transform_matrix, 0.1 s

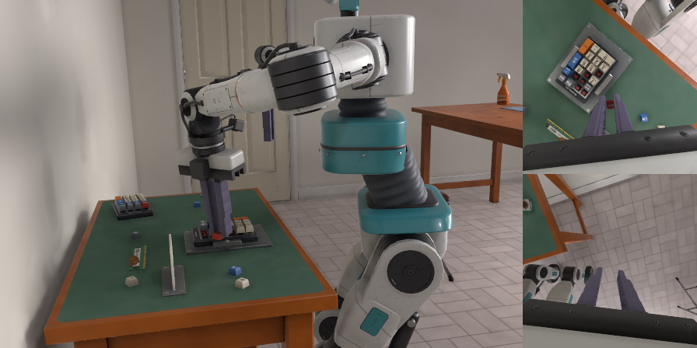R 327 -411 912, 0 0 -100, -9 -100 0, 33. L 327 292 837, -5 -13 -99, -92 39 0, 16. Base. Camera 71 1297 1181, 16 -96 -22, -99 -16 -4
right matrix: 0.996 -0.086 -0.004 0.327 -0.086 -0.996 0.000 -0.411 -0.004 0.000 -1.000 0.912; gripper: 0.033
left matrix: -0.385 -0.921 -0.055 0.327 -0.911 0.389 -0.135 0.292 0.145 -0.002 -0.989 0.837; gripper: 0.016
base: 0.000 0.000 0.000

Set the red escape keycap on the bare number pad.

right matrix: 0.996 -0.086 -0.004 0.327 -0.086 -0.996 0.001 -0.411 -0.004 0.000 -1.000 0.912
left matrix: -0.726 -0.680 -0.105 0.349 -0.672 0.734 -0.100 0.266 0.145 -0.002 -0.989 0.846; gripper: 0.014
